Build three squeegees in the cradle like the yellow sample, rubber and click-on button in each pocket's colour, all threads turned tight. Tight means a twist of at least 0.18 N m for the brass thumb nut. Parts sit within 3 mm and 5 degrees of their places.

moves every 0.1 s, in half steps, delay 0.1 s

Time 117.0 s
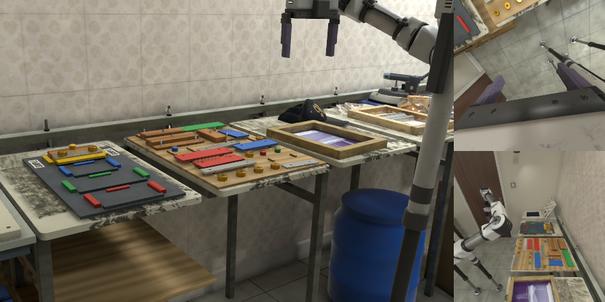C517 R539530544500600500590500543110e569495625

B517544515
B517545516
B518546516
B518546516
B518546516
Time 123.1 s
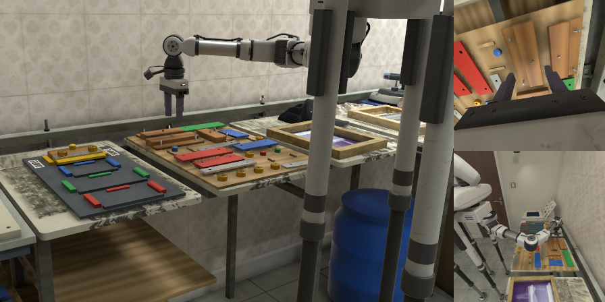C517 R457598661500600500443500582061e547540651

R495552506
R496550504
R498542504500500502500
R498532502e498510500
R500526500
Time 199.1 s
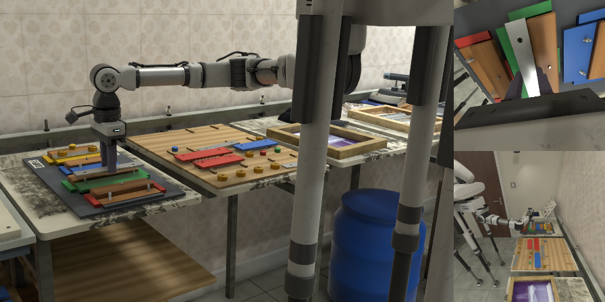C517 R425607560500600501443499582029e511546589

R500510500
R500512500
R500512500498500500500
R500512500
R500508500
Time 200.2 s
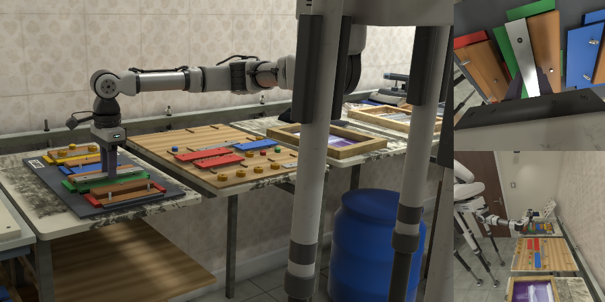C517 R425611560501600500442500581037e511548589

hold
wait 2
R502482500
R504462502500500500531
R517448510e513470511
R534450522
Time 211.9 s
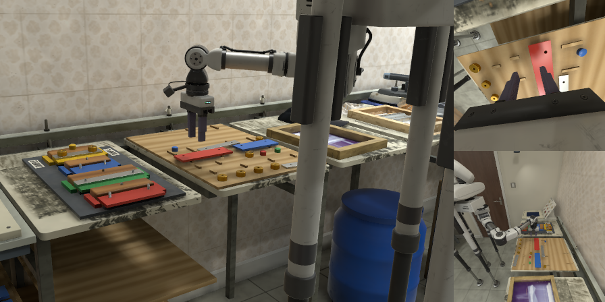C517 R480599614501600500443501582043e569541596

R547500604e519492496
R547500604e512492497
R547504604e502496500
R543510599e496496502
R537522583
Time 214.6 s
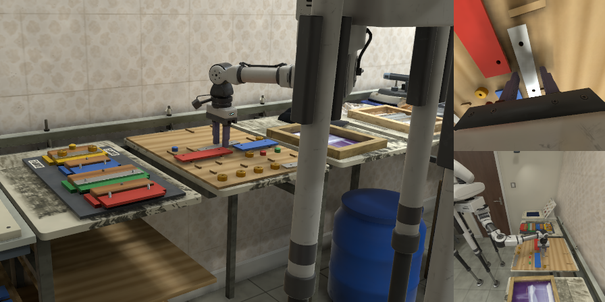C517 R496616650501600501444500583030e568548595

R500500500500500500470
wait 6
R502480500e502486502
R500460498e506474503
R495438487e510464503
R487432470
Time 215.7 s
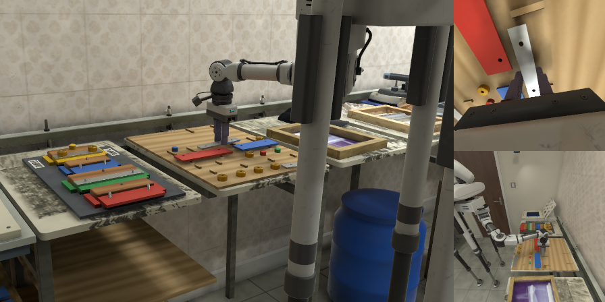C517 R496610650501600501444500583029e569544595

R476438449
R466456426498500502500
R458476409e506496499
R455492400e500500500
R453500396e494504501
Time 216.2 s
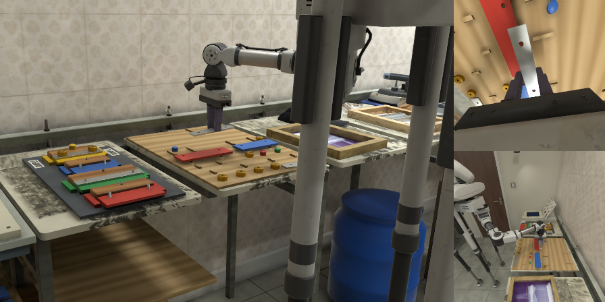C517 R488599633500600501444499583029e571540595

R453502396498498502500e488506503
R453500398
R451500398
R451500398498500502500
R451500398e465508506
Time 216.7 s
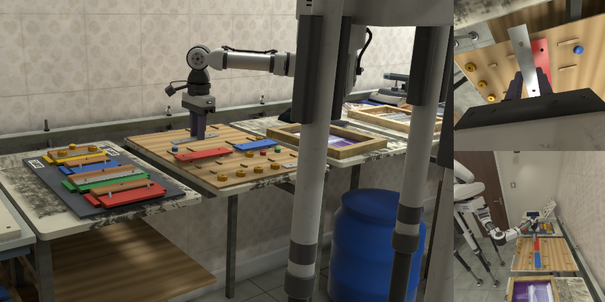C517 R476599606500600501443499582029e566543596

R453500398e455502507
R453500398498498502500
R453500398
R453500398
R453500398500500502500e433504503
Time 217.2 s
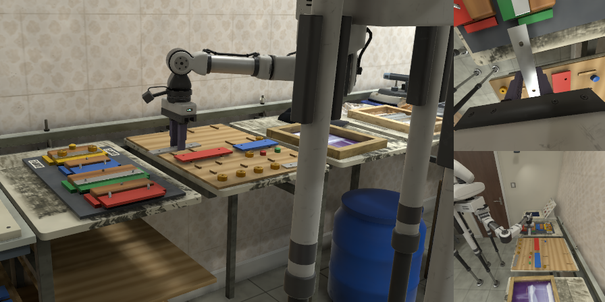C517 R464599580498600499443499582029e552545598

R451500398
R451500398498498502500
R451500398
R453504398498500502500
R455508402e417508483
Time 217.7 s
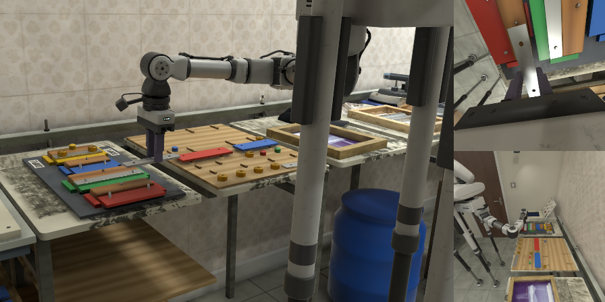C517 R451599554497600499442499582029e532547596

R461520417498500502500e428508480
R471528436
R482530462
R492524483500498502500
R498514496
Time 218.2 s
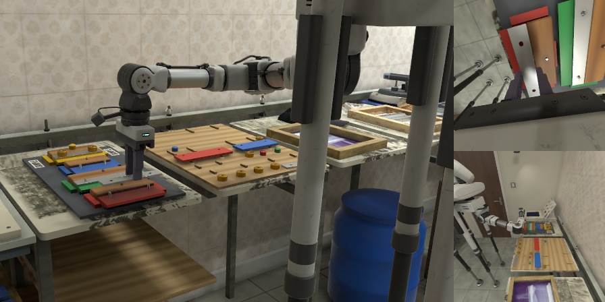C517 R444605538496600498442500582029e520550592

R500506500
hold
hold
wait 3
R500502500500502500500
R502508498
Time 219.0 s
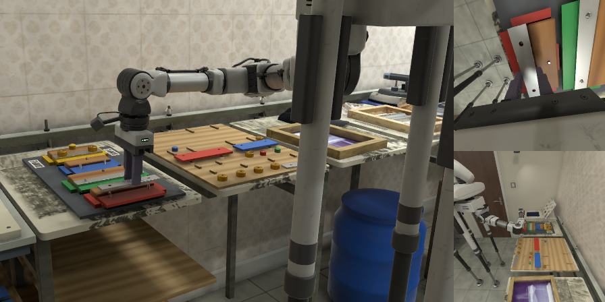C517 R444606537496600498442499582029e520551592

R502512498
R502512498498502502500
R500510500
R500510500
R500512500
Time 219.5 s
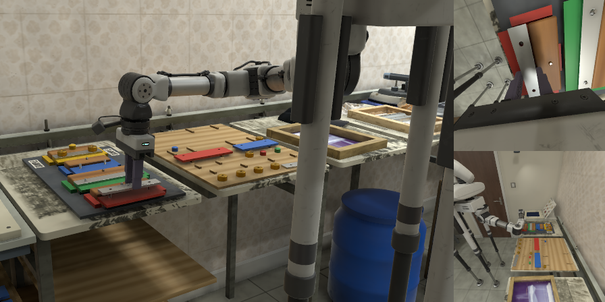C517 R444609537495600498443499582029e521552592

R500498500
hold
hold
R500500500
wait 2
R504490496
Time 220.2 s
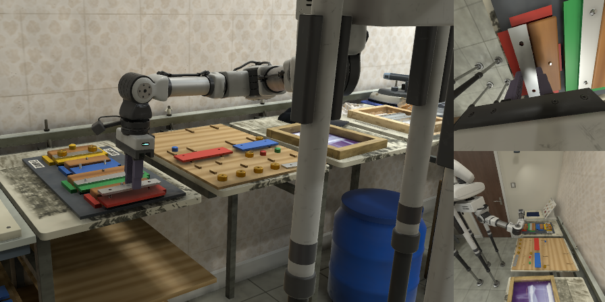C517 R444609537495600497443499582029e521552592

R507484493
R514486481500498498500
R521494474
R519498474
R514500481
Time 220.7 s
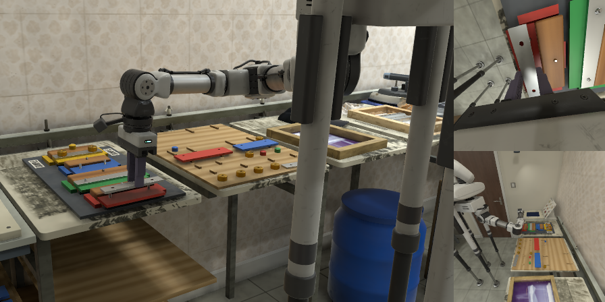C517 R447606533496600497443500582029e520552592

R507500491
R505500494
hold
hold
hold
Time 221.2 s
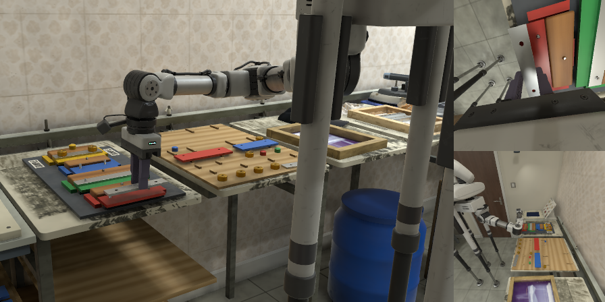C517 R449606531496600497443500582029e520553592

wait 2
R498500502
R495500506
R493502509
R491502509
R491502509
R491500509
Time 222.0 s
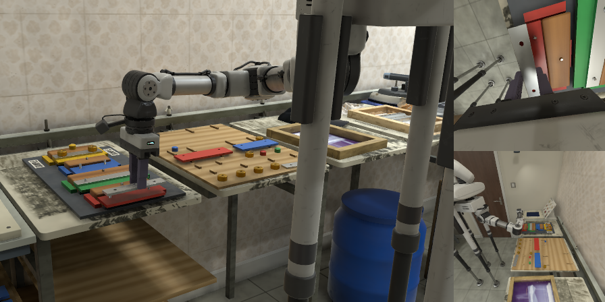C517 R447607533496600497443500582029e520553592

R493502509502500500500
R493502509
R493502509
R493500509
R493502509500500502500
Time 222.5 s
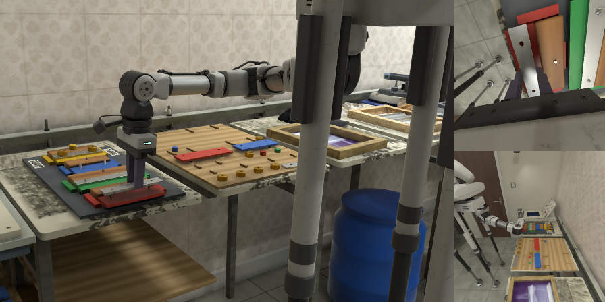C517 R445607535496600498443499582029e520552592

R491502509
R493504507
R496508504e498496500
R498512502
R500512502
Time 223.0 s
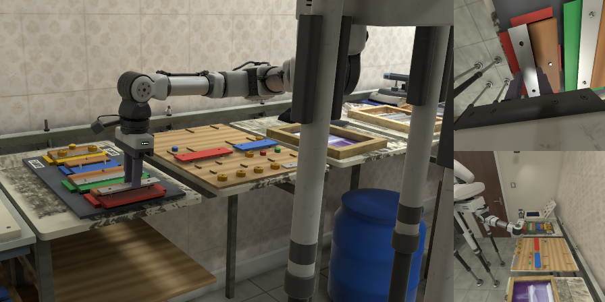C517 R443609537495600498442499582029e520552592

R500510500
R500506500
R500502500500500500510
R500500500500500500508
R500500500
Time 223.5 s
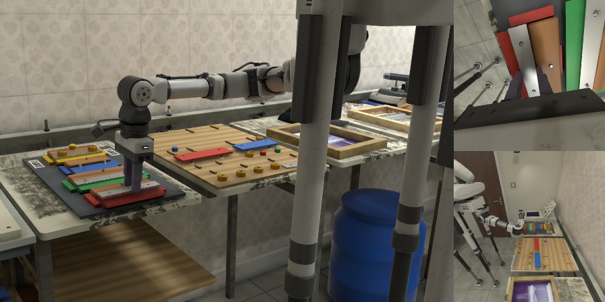C517 R443611537495600498442499582029e520553591

hold
hold
hold
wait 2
R500480500
R504462502500500500506
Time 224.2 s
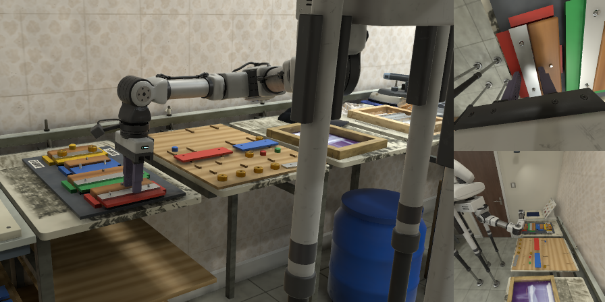C517 R443610537495600498443499582037e520553592

R519450514
R537452528500502498500
R561464547e572478524
R580480561500502498500e600482525
R593492571
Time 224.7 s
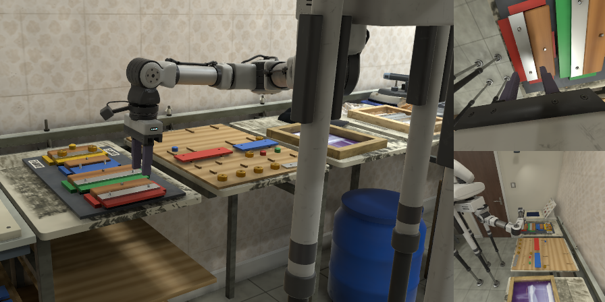C517 R452600544496600498443499582043e534547596

R597496571502502498500
R599500569
R597500569500502496500e626492492
R597500569500504496500e627488484
R597500569e626488474
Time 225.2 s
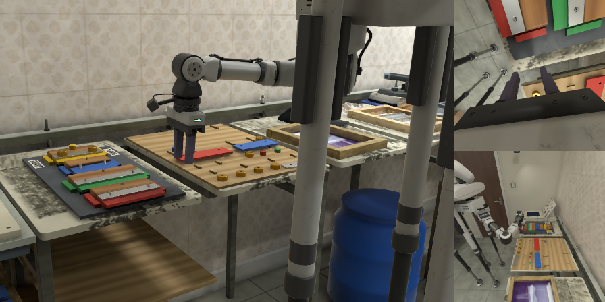C517 R477599562497600498445500583043e566546595

R599502567502502498500e625490464
R599500567500502498500e620488455
R599500565500502496500e612486450
R599500565e605488443
R600500563502502498500e600486437
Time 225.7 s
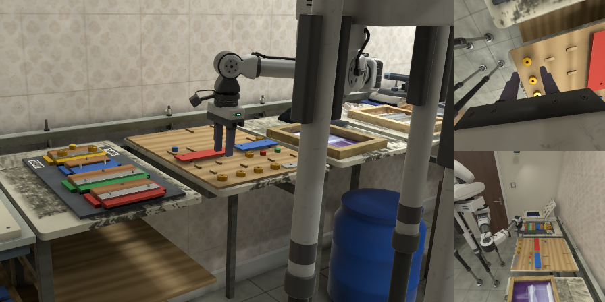C517 R502599579498600499446500584043e597544583

R600500563502504498500
R600498563
R602498564500502496500
R602500564500504496500
R602500562e555482440
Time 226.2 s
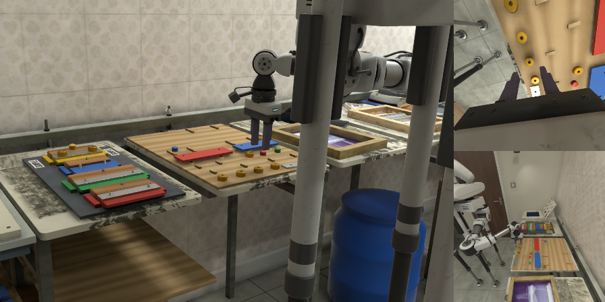C517 R528599595500600500448500586043e616541566

R602504560
R598510557502502498500
R581526547
R560540537500502498500
R534540522
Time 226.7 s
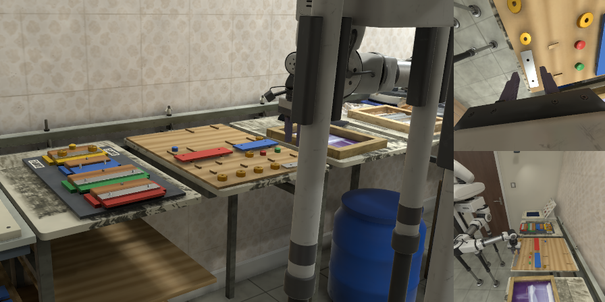C517 R552602609500600500450500587043e625542555

R513530510
R504516502
R500508500
hold
hold
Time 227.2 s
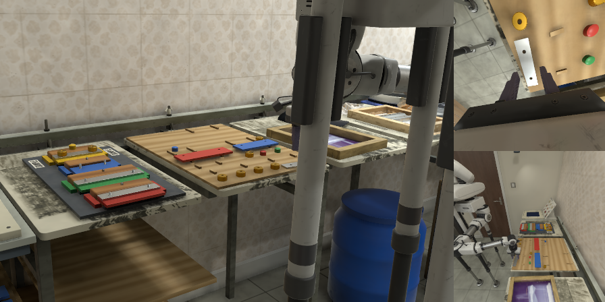C517 R555608611501600500450501587043e625544554

hold
R500514498e500502498
R500528496502502500500e500506496
R500534496
R500532496
R502524498
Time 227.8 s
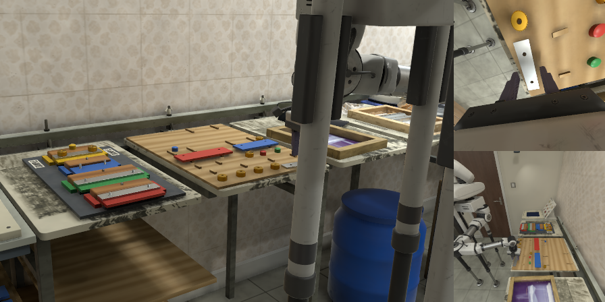C517 R555613611501600501451500587043e625546553

R502518498
R500510500
hold
hold
R500500500500500500460
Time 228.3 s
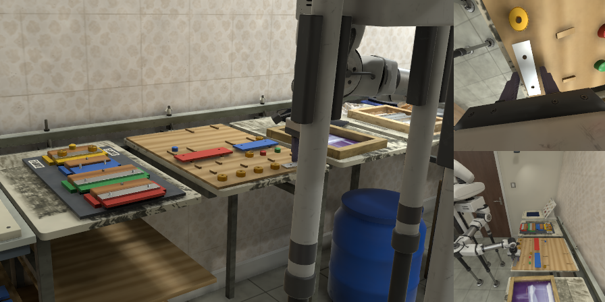C517 R555617610501600501451500587043e625547553

R500500500500500500460
R500500500500500500460
hold
R500500500500500500461
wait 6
R500480500
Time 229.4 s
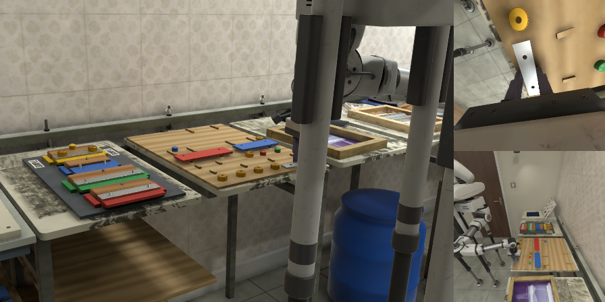C517 R555617610501600501451500587029e625547553

R498460498
R488436497
R473428493
R445434490
R419454485498498500500e465476557
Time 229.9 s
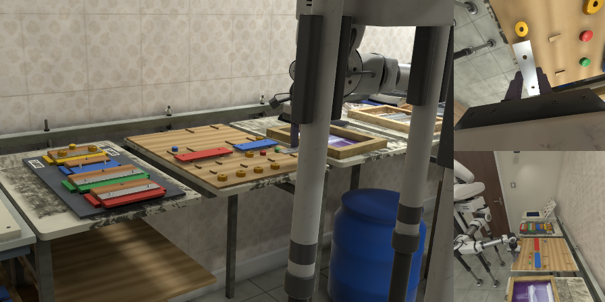C517 R549602609501600501451500587029e624541557

R401474483
R391490482500498502500
R388498479500498502500
R386500479500496500500
R386500479e415502573
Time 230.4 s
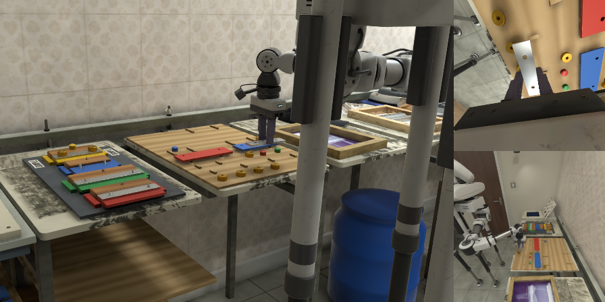C517 R522599604501600500449500586029e608541575

R387500481e412502567
R387500481500498502500e409502560
R388500479e405504554
R388500479500498502500e396504549
R388498479500498500500e397502543
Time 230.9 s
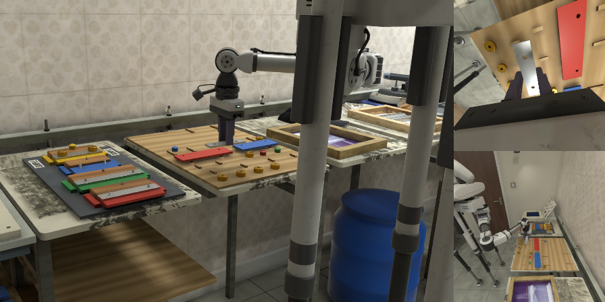C517 R490599599501600500448500585029e583541591

R388500479500498500500e391502536
R388498479500498502500e390500528
R387500481500498502500
R387500481
R388500479500496500500
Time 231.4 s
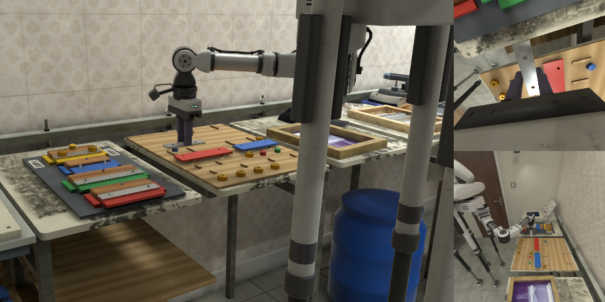C517 R465599594501600500447501585029e555542598

R388498479e389496500
R388500479e388490493
R388500479502498502500
R388500479
R388498479500498502500
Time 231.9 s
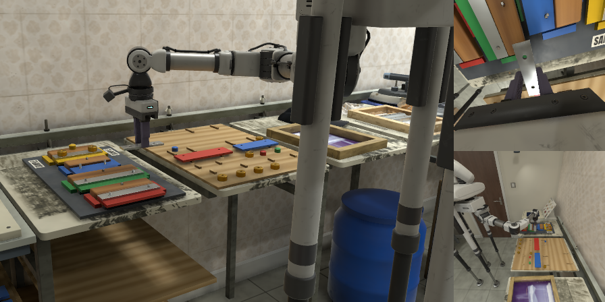C517 R433599588501600500444500583029e526541595

R387502481e388496461
R389508482500498500500e394494454
R405520483e411500454
R429530488500498502500e432508462
R458530495
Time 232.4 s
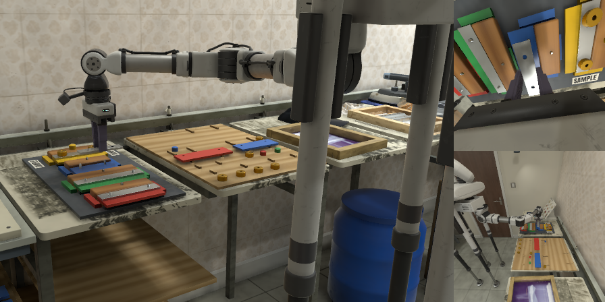C517 R411603584502600500443501582029e501541585

R480524500
R496514502
R500508500
hold
hold
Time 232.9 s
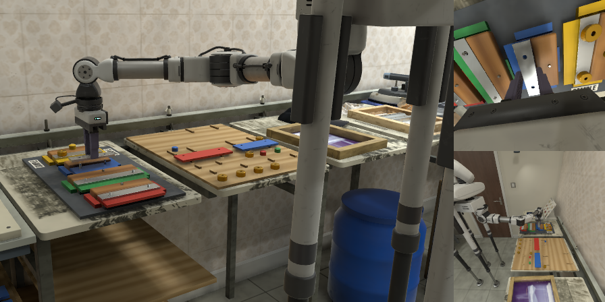C517 R408606584501600500443501582029e499543583

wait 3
R500502500
R500506500502500500500
R500510500
R500512500
R500512502
R500512502
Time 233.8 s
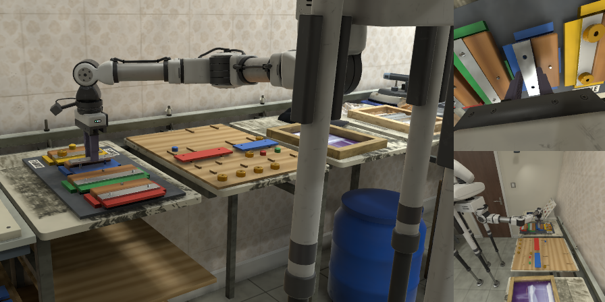C517 R408608584501600501443500582029e499544583

R500512500
R500510500
R500506500
R500502500500500498510
R502500500500500498508
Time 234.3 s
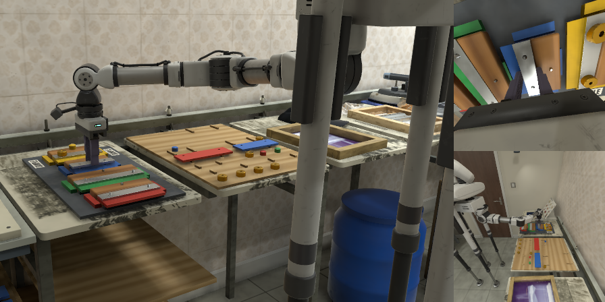C517 R408611584501600501443500582029e498545583

hold
R500500500
hold
hold
hold
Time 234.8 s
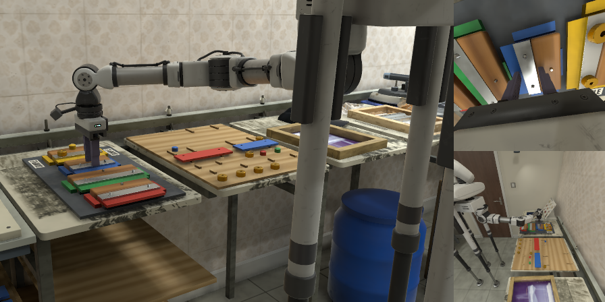C517 R408611584502600501443500582037e498545582

hold
R502482500
R504464500500498500500
R516450500502494502503
R535452496502490500500e539472527
R567462493500484500500
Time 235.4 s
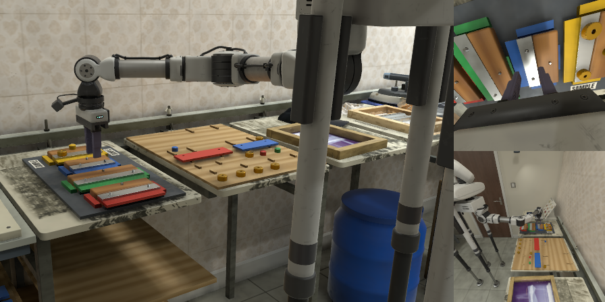C517 R412602584501600502440499580037e502541586

R592474490500478500500
R608488490500474500500
R612496488498472498500e604500538
R612502488498472498500
R612502488500470498500
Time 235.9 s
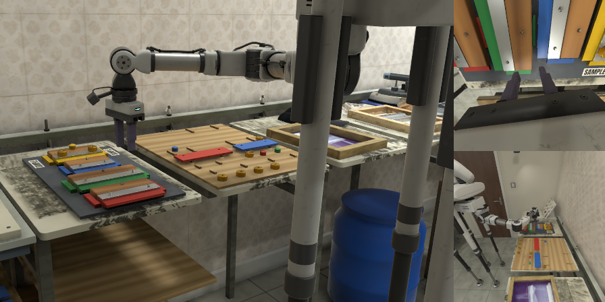C517 R437599581501600502424499565040e527540596

R612502486500470498500
R612500488498472498500e605500512
R612502488498472498500e608496506
R614502489498472498500e607498498
R612502486500470498500e612498492
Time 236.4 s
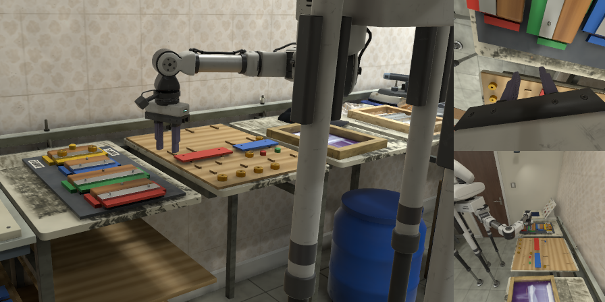C517 R466599578501600502410500544040e554541598

R612502488500470500500e612496484
R610508488500472498500
R606514490498474498500
R587526492498478498500
R565536493498484500500
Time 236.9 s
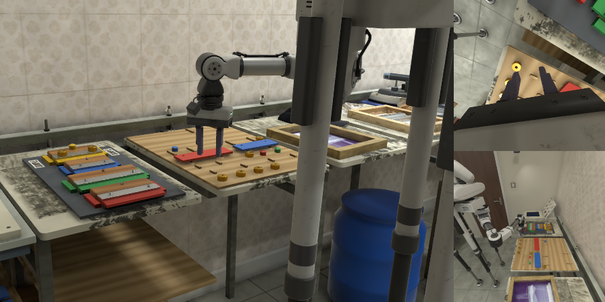C517 R492602575501600501402500522040e581541592

R537534496500490500500
R514526498
R504516498
R500508500
hold
